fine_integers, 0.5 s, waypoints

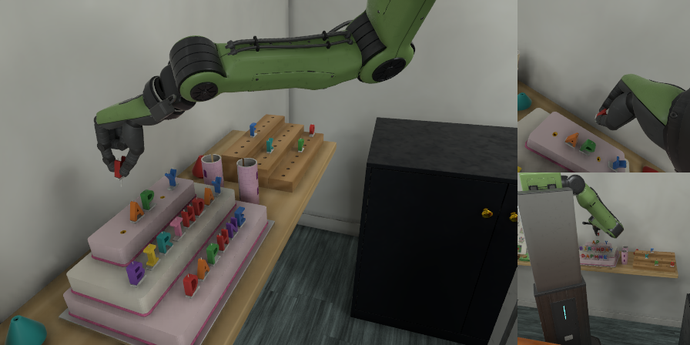R 475 -394 203, 27 -10 -96, 84 -46 28, 0, tips 15 35 124, 16 56 126, 7 45 64, -10 42 57. Base. Camera 334 184 478, -14 -87 -48, -98 18 -4
47501,-39386,20297,24983,14830,2671,0,1520,3512,12391,1602,5564,12580,676,4456,6438,-1005,4200,5741,0,0,0

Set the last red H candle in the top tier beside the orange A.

48299,-32186,20795,27700,14611,-62,0,1599,4308,12160,1708,4865,12345,675,4451,6419,-1000,4120,5806,3,-2,0
